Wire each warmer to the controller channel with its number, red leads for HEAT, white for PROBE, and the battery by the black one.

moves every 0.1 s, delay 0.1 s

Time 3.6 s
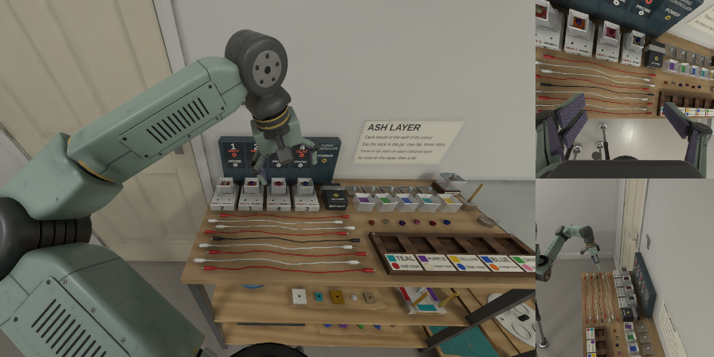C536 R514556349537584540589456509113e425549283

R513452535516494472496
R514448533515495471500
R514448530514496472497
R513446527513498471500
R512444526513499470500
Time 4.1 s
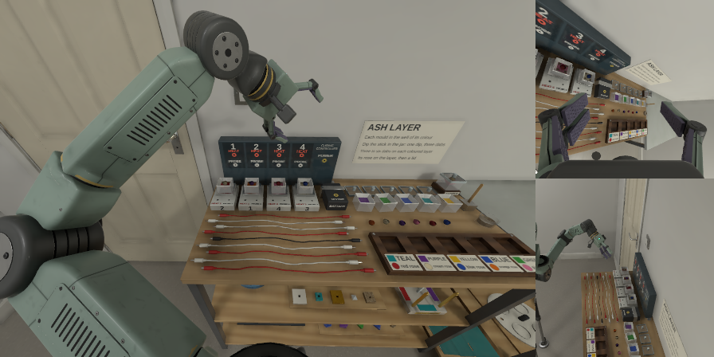C536 R521528365567544560555417499108e424560288

R510443524512500470500
R509442522511501470496
R508441520511502469500
R506443518510503468497
R503444516510505468500
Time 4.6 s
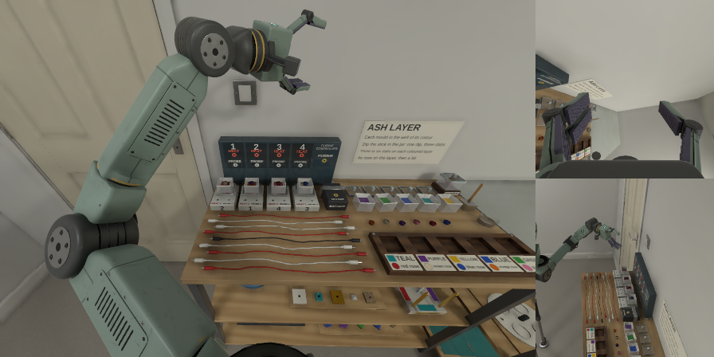C536 R524501375579497562509402483102e429570299

R502446515510505468497
R500447514509506467500
R499448512509507465500
R496453512508507464500
R496457509508507465496
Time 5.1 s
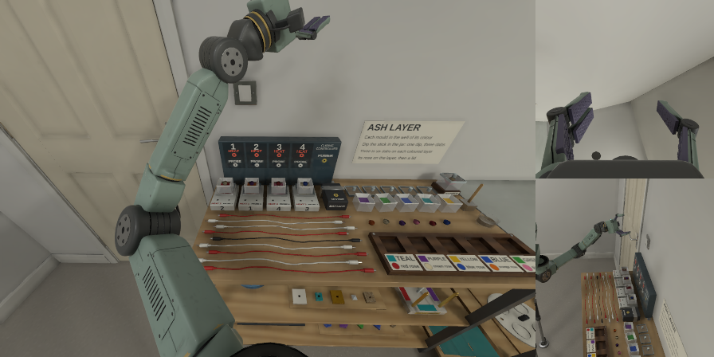C536 R524474382567444549452417471099e442579314

R495463507508508466500
R495470506508509467496
R495480508506508467500
R495485506505508466497
R496493506504509466500
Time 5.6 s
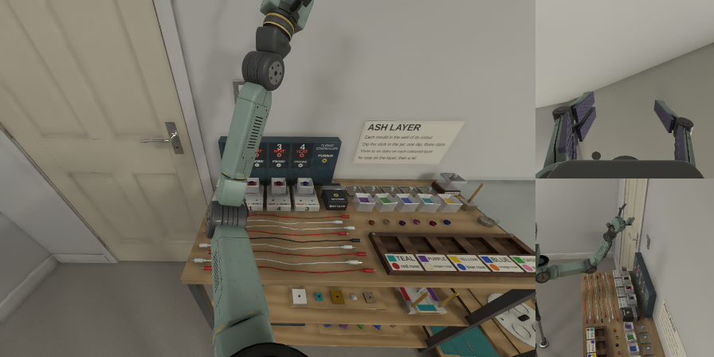C536 R520459385528410533411463474089e485597333

R495498504504509465500
R496505502503509464500
R499512500502509463500
R499519498502508463495
R500526496501508462500e576491470
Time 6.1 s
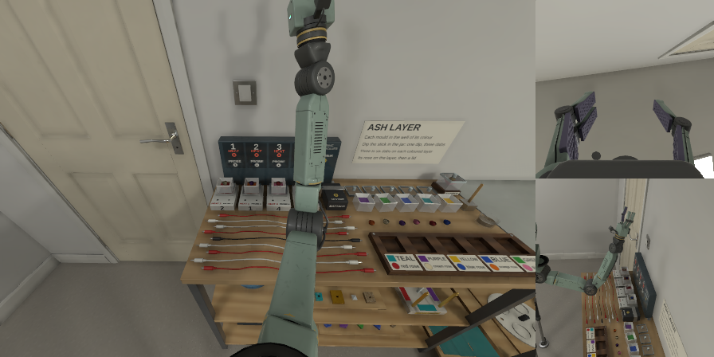C536 R518464385468409527405531490084e532599328

R501532495499508462496
R504537494498509463500
R504542492498508463497
R505546492496507464500
R507549491495507465500e540485465
